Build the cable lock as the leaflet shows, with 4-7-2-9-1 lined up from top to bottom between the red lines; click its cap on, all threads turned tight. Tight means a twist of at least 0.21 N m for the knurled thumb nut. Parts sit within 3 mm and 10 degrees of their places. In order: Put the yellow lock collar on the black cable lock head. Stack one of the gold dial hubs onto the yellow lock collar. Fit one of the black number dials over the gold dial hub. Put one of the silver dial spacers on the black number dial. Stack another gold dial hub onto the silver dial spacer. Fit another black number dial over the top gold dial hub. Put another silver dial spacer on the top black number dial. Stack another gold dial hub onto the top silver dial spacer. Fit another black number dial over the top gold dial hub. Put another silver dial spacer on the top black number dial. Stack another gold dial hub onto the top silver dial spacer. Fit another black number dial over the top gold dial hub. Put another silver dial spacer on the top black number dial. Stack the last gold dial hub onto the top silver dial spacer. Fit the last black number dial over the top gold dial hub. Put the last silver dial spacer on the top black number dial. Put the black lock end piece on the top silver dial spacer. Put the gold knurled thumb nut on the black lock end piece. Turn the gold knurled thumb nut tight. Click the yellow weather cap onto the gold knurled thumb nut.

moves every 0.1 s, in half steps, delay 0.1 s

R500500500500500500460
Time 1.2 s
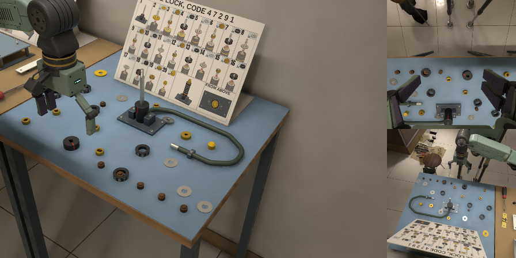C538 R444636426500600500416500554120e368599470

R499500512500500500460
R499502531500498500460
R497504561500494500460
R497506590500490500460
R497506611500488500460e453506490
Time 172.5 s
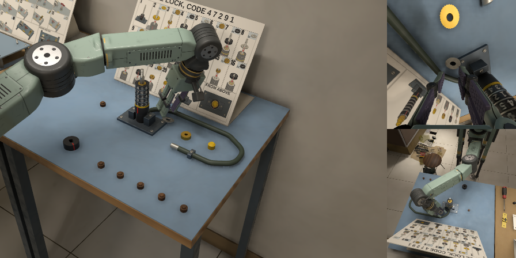C538 R499662482468593519417482448022e434612440

R500514500
R500514500
hold
R502504501
R507506497
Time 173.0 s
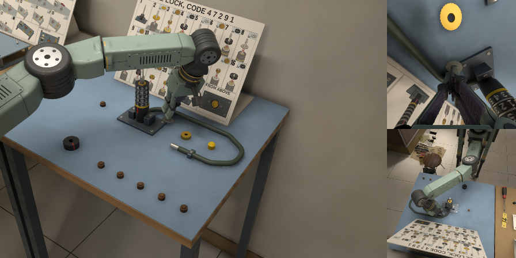C538 R499665482468593519416482448000e433613440

R512506493501502498500
R517508490503504495500
R515508488505504489500
R516510487510506482500
R515510486510508478500
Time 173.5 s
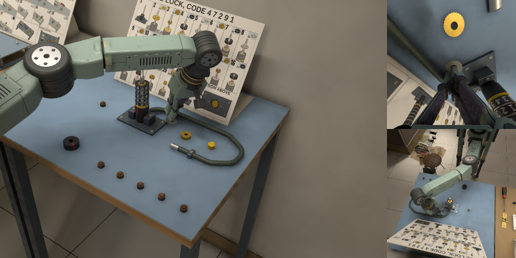C538 R501665481473594523414488450000e429611442

R515510486507506483500
R512504489504504491500
R510504492
hold
R503504499498500499500
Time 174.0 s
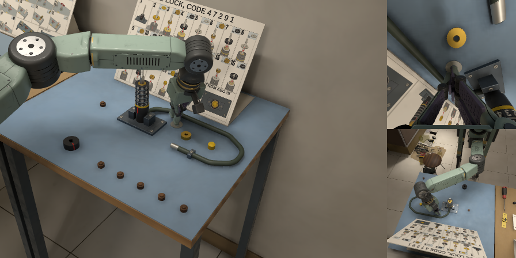C538 R504666478484594529412500453000e425610445

hold
hold
R503504499505500503500
R504504498511502505500
R504504498511504505500
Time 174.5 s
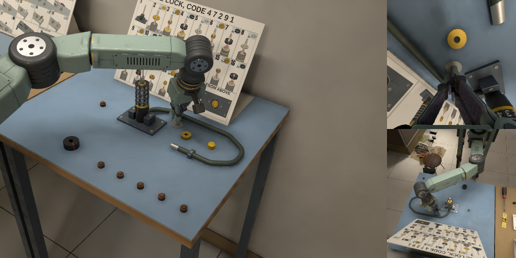C538 R504666478483594531412500453000e426609444

R502506497505508503500
R501506496500518500500
R500508493494528498500
R498508489489538498500
R497508486488546497500
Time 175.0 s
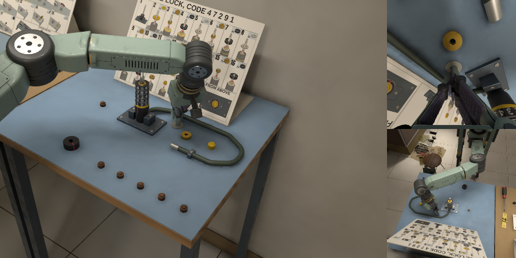C538 R505665477489593535405500469000e421608446

R497508486491550499500
R497508483494554501500
R496508481496554502500
R493508481497546501500
R491506477497536501500
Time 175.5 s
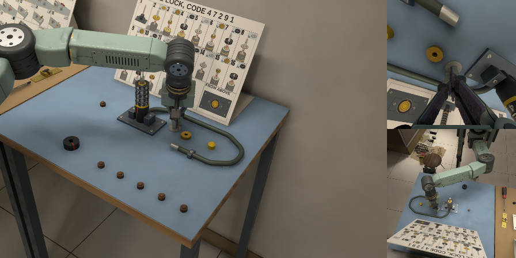C538 R504666472505595531401500515000e410608450

R487506472499524502500
R481506460499512502500
R473508450
R468508440
R466508436
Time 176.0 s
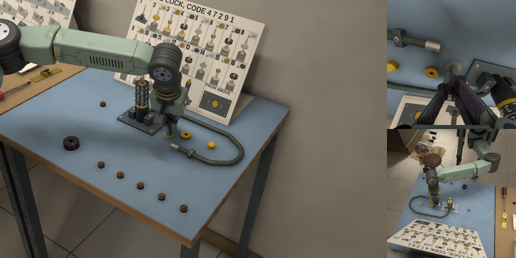C538 R499665462510595530405500530000e403605452

R465508430e478506507
R466510429e484516509
R468510430e488504504
R468510430e493496500
R467510427
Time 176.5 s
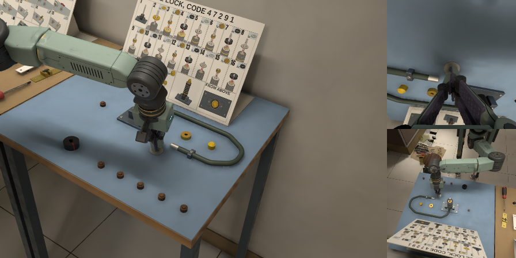C538 R491665444510595530405501530000e398605453

R469510428
R470510427
R471510429
R468510433
R468510437499502502500e511514502
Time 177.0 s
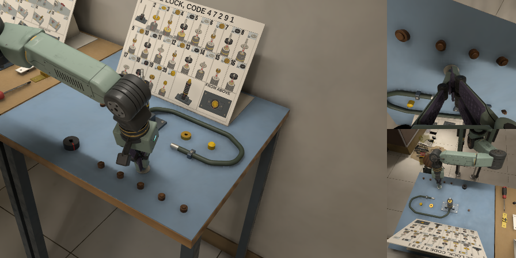C538 R483665425510595530405500530000e399602451

R471508449499506502500e509536511
R475506459499510502500e503528509
R480506469499520502500
R485506475499530502500
R487506477499530502500
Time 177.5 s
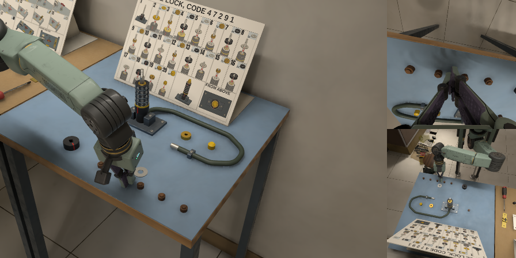C538 R476666413513595529409500541000e398607453

R485504475499522502500
R483504479499514502500
R487502484
R492502490
R498498496
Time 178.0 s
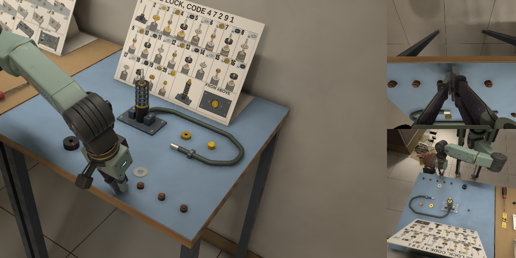C538 R473666408517595526416500554000e397607453

R500488500
R502480501
R500486500
hold
hold
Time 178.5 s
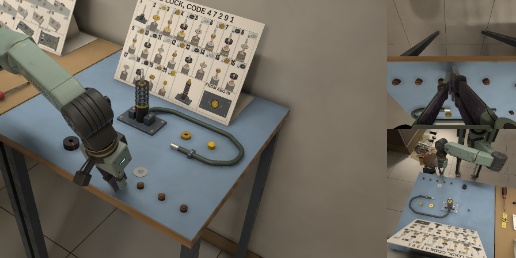C538 R473663408516595526416500554000e396606453

R510496514
R519492530
R531490547
R542488560497500501500
R545488562
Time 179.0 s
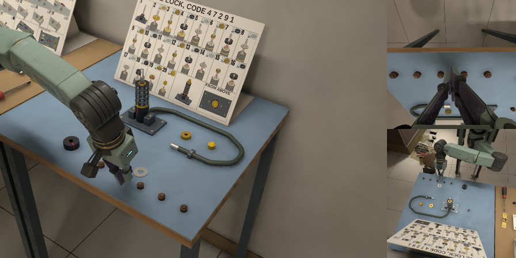C538 R478661416516595526416500554000e396607454

R540490556
R526496540500500500500
R516500523
R508502510
hold
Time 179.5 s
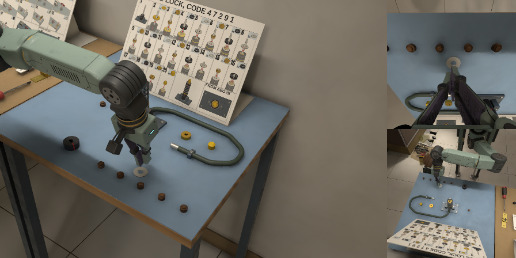C538 R486659427515596524416500554000e397608454

R500500500
hold
hold
hold
R500518500
R500536500
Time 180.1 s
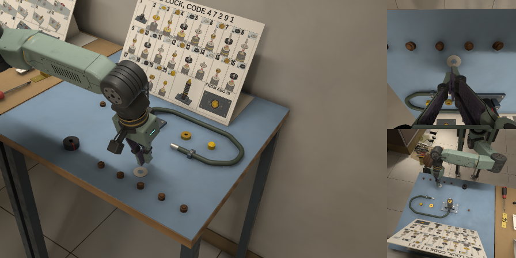C538 R486661427516596525416500554000e397609454

R500534500
R500524500
R500512500
R499506497
R492506490
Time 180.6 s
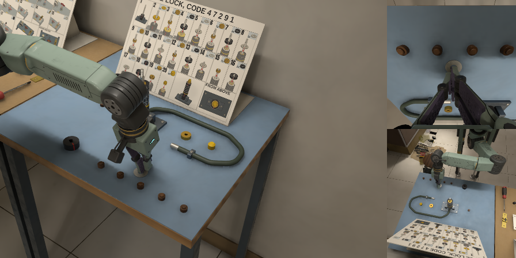C538 R486666427516596525416500554000e397611455

R486506478
R477508463500498500500
R471508454
R465508445e503500499
R463508444
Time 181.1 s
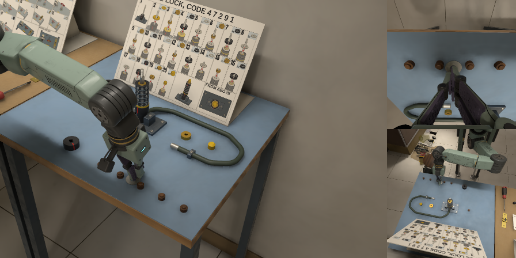C538 R480666417516595525415500553000e397609454

R469506450
R475506459
R482504473
R486504481
R493502488
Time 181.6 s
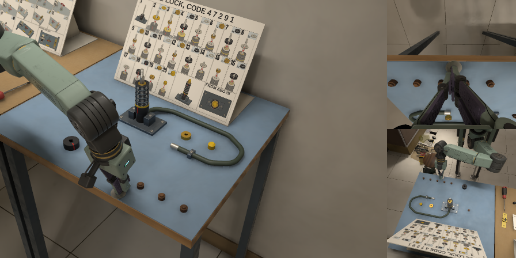C538 R474666408516595525415500553000e398608454

R498498496
R498490499
R500480500
R500484500
hold
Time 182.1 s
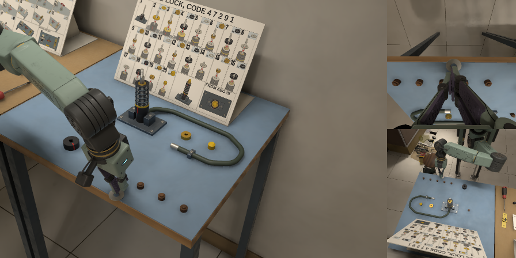C538 R474663407516596525415500553000e397606453

hold
R498500499495490504540
R496500499488478507540
R494500498477464509540
R492500497469454510536
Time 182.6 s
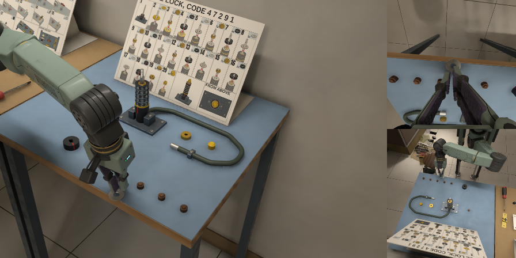C538 R473663407508598518408501539013e398607453

R494498498466448508500
R494500498465444505500
R495500497464444503500
R495500497462446499500
R495498497466446494500
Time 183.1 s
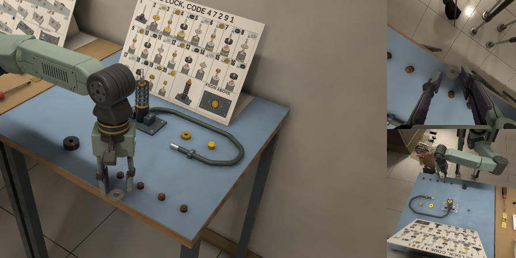C538 R471663406503599486401502488041e390615457

R495498497465446491500
R497498498466446486500
R498500499468446483500
R498500499470446480500
R497500501471446478500
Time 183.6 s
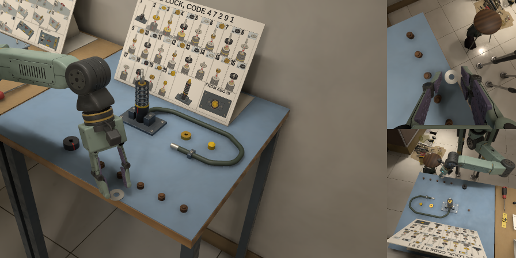C538 R471662406530589465421503439041e369627458

R497500501475448476500
R497500501480454477500
R497500501486468481500
R498502499493482488500
R500502500496490495500
